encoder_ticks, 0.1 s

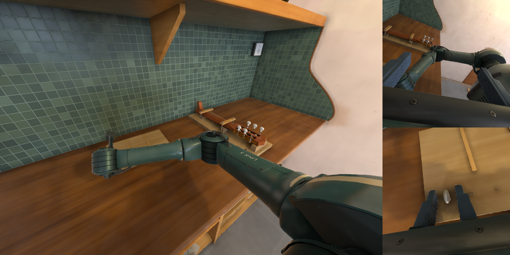R joints 74 4 -86 84 -152 79 77, 578 71 33, 73 6 -68, 10 -100 2, 30. L joints 53 46 0 116 -51 79 -7, 347 164 381, 2 -99 -13, -98 -5 19, 110. Torso joints 422. Base. Head -26 32. Camera 110 -39 430, 76 -37 -53, -44 -90 0
2891,2097,1074,3004,318,2952,2922,30,2646,2567,2048,3364,1465,2944,1971,110,422,0,0,2048,1752,2412

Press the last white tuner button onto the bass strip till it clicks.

2891,2097,1074,3004,318,2952,2922,0,2646,2567,2048,3364,1465,2944,1971,110,422,0,0,2048,1753,2411
